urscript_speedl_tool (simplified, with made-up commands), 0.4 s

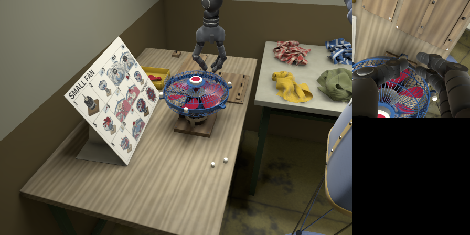R 110 595 1082, -1 100 0, 100 1 3, 14, tips 0 -17 174, 15 19 178, -15 20 178. Base. Camera 782, -3 62 78, 100 4 0

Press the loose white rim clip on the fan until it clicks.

speedl(in_tool([0.000, 0.001, -0.022, 0.00, 0.00, 0.00]), a=5)
rq_move(218)
set_thumb([0.000, -0.009, 0.005])
set_index([0.000, 0.000, 0.000])
set_middle([0.000, 0.000, 0.000])
set_base([0.000, 0.000, 0.000])
